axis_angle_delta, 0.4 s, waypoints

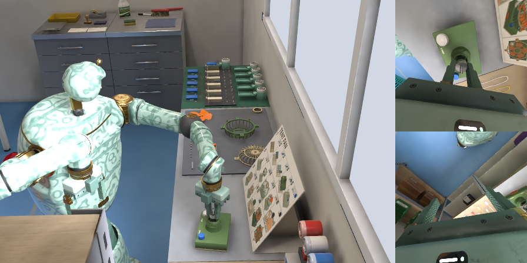R 379 -259 277, 0 0 -100, 0 100 0, 110. L 617 69 102, 1 2 -100, 99 -10 1, 25. Base. Camera 1203 -938 1113, -46 73 -50, 86 52 -3

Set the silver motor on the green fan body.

right position: 0.0 0.0 0.0
left position: 0.0 0.0 -0.4; rotation: -0.79 -0.57 0.21 0.1; gripper: 0.0
base: 0.0 0.0 0.0
